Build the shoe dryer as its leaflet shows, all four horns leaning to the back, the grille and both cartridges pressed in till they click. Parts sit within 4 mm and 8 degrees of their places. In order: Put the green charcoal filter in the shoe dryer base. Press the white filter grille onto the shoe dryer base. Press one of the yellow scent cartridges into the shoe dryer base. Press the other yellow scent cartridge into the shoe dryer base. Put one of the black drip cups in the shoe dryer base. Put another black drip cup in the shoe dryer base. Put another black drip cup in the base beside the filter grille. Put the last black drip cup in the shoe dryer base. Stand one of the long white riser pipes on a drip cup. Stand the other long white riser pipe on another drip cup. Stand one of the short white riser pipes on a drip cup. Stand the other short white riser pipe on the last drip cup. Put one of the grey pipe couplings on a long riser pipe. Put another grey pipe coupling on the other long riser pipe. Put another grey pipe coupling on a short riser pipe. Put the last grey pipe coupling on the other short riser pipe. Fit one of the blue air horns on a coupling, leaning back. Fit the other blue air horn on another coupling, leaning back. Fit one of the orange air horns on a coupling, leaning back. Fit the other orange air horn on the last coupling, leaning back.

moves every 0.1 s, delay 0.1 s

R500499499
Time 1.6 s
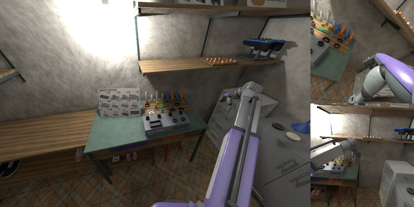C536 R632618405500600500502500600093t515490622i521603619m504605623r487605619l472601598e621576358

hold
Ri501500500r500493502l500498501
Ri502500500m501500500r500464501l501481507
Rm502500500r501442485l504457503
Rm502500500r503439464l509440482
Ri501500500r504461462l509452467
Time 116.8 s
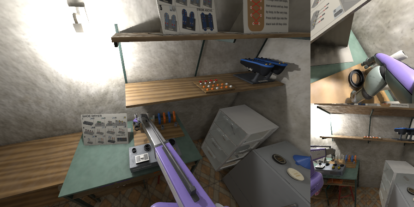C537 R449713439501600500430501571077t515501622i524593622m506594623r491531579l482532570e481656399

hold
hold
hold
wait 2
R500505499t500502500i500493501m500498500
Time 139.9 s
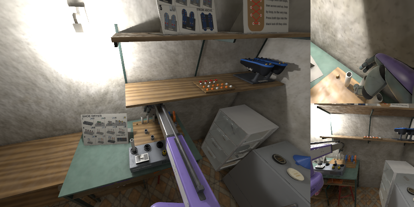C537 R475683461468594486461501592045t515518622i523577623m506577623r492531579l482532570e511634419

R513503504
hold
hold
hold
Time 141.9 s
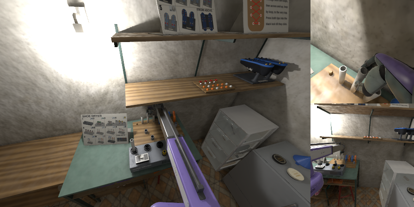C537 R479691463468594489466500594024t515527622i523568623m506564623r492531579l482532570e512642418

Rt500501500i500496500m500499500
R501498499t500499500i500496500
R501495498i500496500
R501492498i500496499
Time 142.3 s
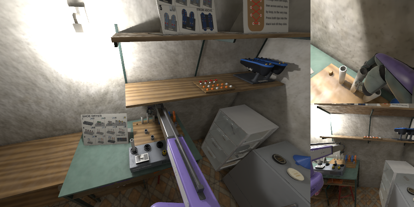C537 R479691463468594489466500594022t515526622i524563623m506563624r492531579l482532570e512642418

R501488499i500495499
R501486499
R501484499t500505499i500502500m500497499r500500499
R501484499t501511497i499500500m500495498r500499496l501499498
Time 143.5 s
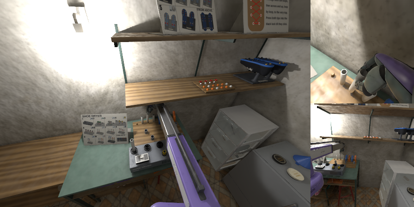C537 R479683459468594488465500593019t515528622i523561622m507562623r492529570l483530561e513634417

R506486455500491500500r500499496l500500498
R507484449500489500500t500509498m499495498r500500496l500500498
R507484449500489500500t500510497i500496499m499494497r500500496l500500498
R507486448500488500500t500511497
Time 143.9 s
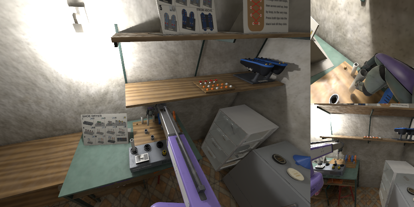C537 R481678444470594485455499589018t515528622i523561622m506562623r492528567l483530559e516630403

R506488447500488500500t500512497i500495499m500493498r500500497
R505490446499488500500l501500499
R504491445499487500500
R504491447500486500500
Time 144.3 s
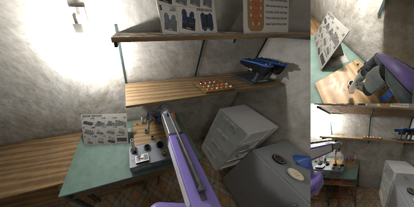C537 R483673419474595481439499579018t515528622i524561622m506562623r492528564l483530557e520626386

R503489447500485500500
R502486449499484500500
R501482451499483500500
R500481456499482500500
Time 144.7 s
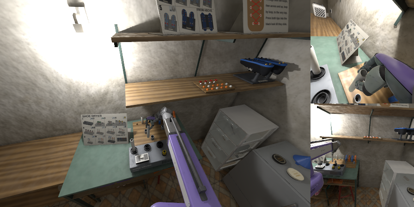C537 R487671396478595476424499565018t515528622i524561622m506561623r493528564l483530556e526625369

R499482462499481500500
R498486468499481500500
R497490472500482500500
R496495474500482501500
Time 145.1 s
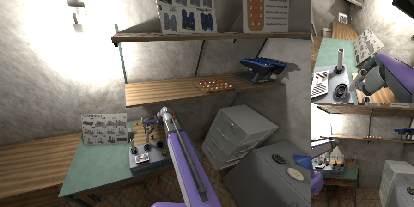C537 R487665381485595472410499544018t515528622i524561622m506561623r493528564l483530556e525619362

R496501476499482501500
R497504481499485500500
R497504486499489500500
R499502492500494500500t502512497m500493497
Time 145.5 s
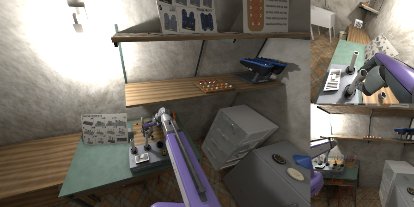C537 R485665373491595470403499524018t515528622i524561622m506561623r493528564l483530556e523619360

hold
hold
hold
hold
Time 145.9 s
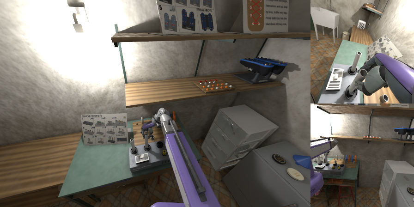C537 R485666371493595469402499519018t516528622i524561622m507561623r493528564l483530556e522620360

R500498500501500499500
R500498500503500497500
R500498499503500497500
R500499499502500498500
hold
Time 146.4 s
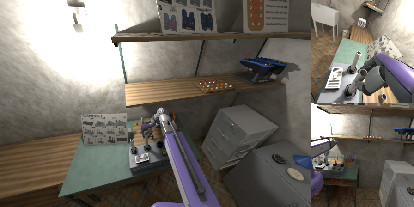C537 R484666371496596472402501519018t516528622i524561622m507561623r493528564l483530556e520619359

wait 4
R502499499
hold
hold
hold
R501501501
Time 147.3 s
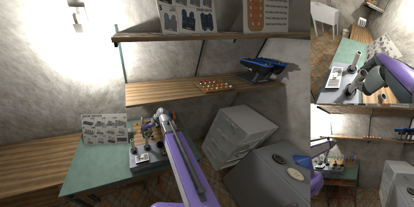C537 R485666371496596472402502519018t516528622i524561622m507561623r493528564l483530556e520618359

R502503501
R502505501
R501507500t500512496
R501509499500504500500
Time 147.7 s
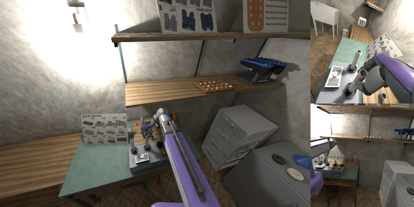C537 R485668371496596472402502519018t516528622i524561622m507561623r493528564l483530556e520620359

R502509499500507500500
R502507499500511500500
R502506500501512500500
R502504499501510500500
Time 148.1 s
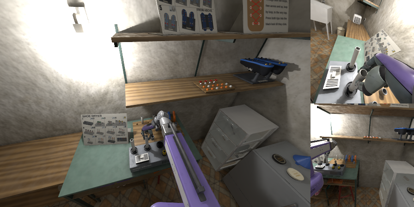C537 R485671371493596473405502530018t516528622i524561622m507561623r493528564l483530556e521623356

R501502499500506500500
R501501499
hold
hold
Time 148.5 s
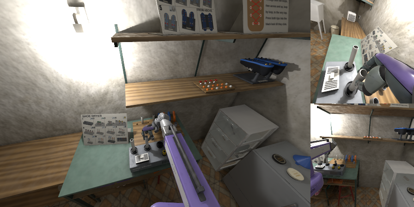C537 R485673371491596473407502537018t516528622i524561622m507561623r493528564l483530556e522624353

hold
Rt500506498i499498499m499496498
R501500500t501500500i500501500m500499500r500500501
Rt500499500m500501500r500500501
Rr500500499
Rt500499500i500501500m500501500r500500499
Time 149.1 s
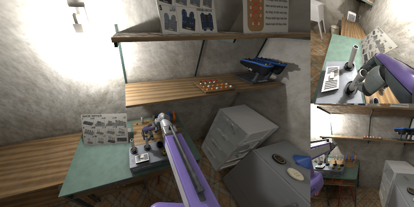C537 R485673372491596473407502537021t516526622i524562622m507562623r493528565l483530556e522624353

Ri500502500m500502500
Rt500495500i500505500m500506500r500500501l500500501
Rt499494500i500509501m500511500r499501506l500500505
R501499499t499496500m500509500l500499507
Rt499499499i500506500m500505499r499503507l499501509
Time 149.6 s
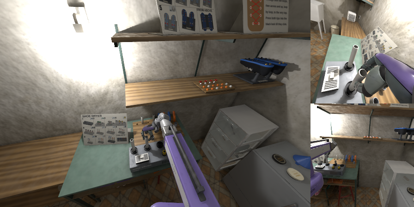C537 R485673372491596473407502537030t516523622i524567623m507569623r493528566l483530558e522624353

Rt500501500r499502507l500501505
R501497500r499501506l500501504
R502492503t500497500i500504500m500503500
R503487506t500496500i500505500m500504500r500500502l500502505
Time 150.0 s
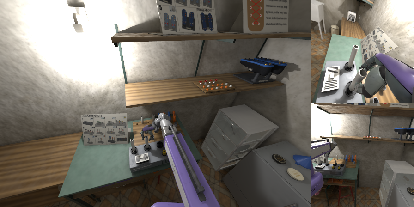C537 R485673372491596473407502537036t515522622i524573623m507574623r491531576l483531566e522624353

R505482510
R505479513500501500500l500501502
R505481515500504500500l500500502
R504488519500508501500
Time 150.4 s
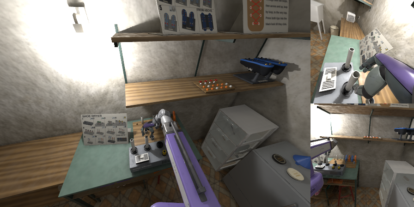C537 R486667375491596473407502537044t515518622i524577623m507577623r491531578l482532569e523619357

R502501522500512501500
R500511527499516501500
R498519532499518501500r500500499
R496522540500519501500
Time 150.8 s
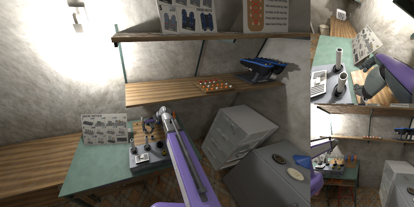C537 R487665385486596474414502552045t515518622i524578623m507577623r491531579l482532570e524618362

R494522546501517501500
R492519549501516501500
R490516551500515501500
R490514552500514501500
